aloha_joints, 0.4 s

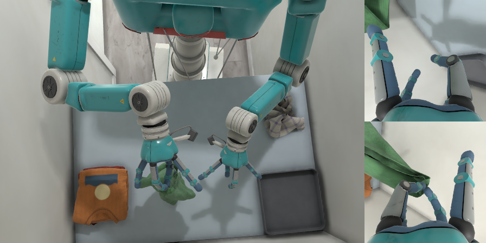R joints 63 22 -42 110 11 -89 80, 563 -30 1224, 90 21 -39, 44 -34 83, 0, tips 0 -8 120, 84 0 118, 0 4 117, -75 0 122. L joints 24 15 -28 108 -4 -78 46, 548 158 987, 78 -2 -62, -62 -14 -78, 34, tips 0 24 123, 92 0 112, 0 -24 123, -96 0 109. Torso joints 552. Base. Camera 499 6 1932, -13 -1 -99, -7 100 0
[0.426, 0.262, -0.497, 1.888, -0.077, -1.360, 0.807, 0.27, 0.000, 0.024, 0.123, 0.092, 0.000, 0.112, 0.000, -0.024, 0.123, -0.096, 0.000, 0.109, 1.098, 0.381, -0.740, 1.928, 0.190, -1.549, 1.401, 0.00, 0.000, -0.008, 0.120, 0.084, 0.000, 0.118, 0.000, 0.004, 0.117, -0.075, 0.000, 0.122, 0.552, 0.000, 0.000, 0.000]

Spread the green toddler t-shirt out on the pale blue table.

[0.424, 0.262, -0.498, 1.886, -0.079, -1.357, 0.808, 0.27, 0.000, 0.024, 0.123, 0.096, 0.000, 0.108, 0.000, -0.024, 0.123, -0.096, 0.000, 0.109, 1.223, 0.450, -0.767, 1.885, 0.228, -1.473, 1.240, 0.00, 0.000, 0.017, 0.099, 0.085, 0.000, 0.118, 0.000, -0.026, 0.086, -0.075, 0.000, 0.122, 0.553, 0.000, 0.000, 0.000]
